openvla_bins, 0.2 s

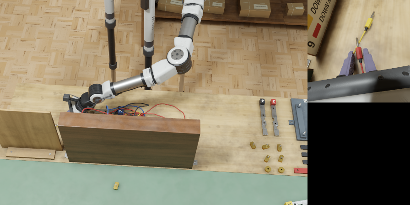R -389 86 1827, -70 55 46, -29 -81 52, 23. Base. Camera 1596, 3 -55 -83

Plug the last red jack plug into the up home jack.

128 128 128 128 128 128 0 128 128 128
